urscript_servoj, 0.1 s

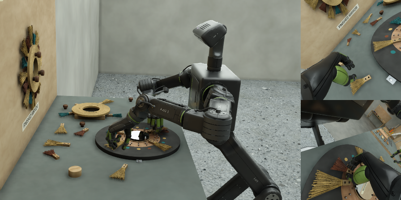R joints 56 39 -63 131 90 -77 -28, 260 -40 884, 0 0 -100, -37 93 0, 11, tips 15 34 124, 24 60 125, 6 60 125, -10 43 56, -22 42 51. L joints 107 78 -105 127 73 -58 37, 429 277 943, 0 0 -100, -95 30 0, 20, tips 15 -30 124, 24 -65 125, 7 -65 125, -10 -40 66, -21 -39 60. Torso joints 365. Base. Camera 422 1627 1580, -7 -95 -31, -100 6 6
servoj([0.9772, 0.6807, -1.0939, 2.2935, 1.5676, -1.3451, -0.4866]) # right
rq_move(226) # right
set_thumb([0.015, 0.034, 0.124]) # right
set_index([0.024, 0.060, 0.125]) # right
set_middle([0.006, 0.060, 0.125]) # right
set_ring([-0.010, 0.043, 0.056]) # right
set_little([-0.022, 0.042, 0.051]) # right
servoj([1.8708, 1.3652, -1.8407, 2.2098, 1.2655, -1.0065, 0.6432]) # left
rq_move(202) # left
set_thumb([0.015, -0.030, 0.124]) # left
set_index([0.024, -0.065, 0.125]) # left
set_middle([0.007, -0.065, 0.125]) # left
set_ring([-0.010, -0.040, 0.066]) # left
set_little([-0.021, -0.039, 0.060]) # left
set_torso([0.365])
set_base([0.000, 0.000, 0.0000])

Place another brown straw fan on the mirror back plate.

servoj([0.9682, 0.6806, -1.1013, 2.2868, 1.5616, -1.3429, -0.5045]) # right
rq_move(255) # right
set_thumb([0.016, 0.050, 0.119]) # right
set_index([0.023, 0.053, 0.122]) # right
set_middle([0.005, 0.051, 0.122]) # right
set_little([-0.021, 0.042, 0.050]) # right
set_thumb([0.015, -0.029, 0.124]) # left
set_base([0.000, 0.000, -0.0001])
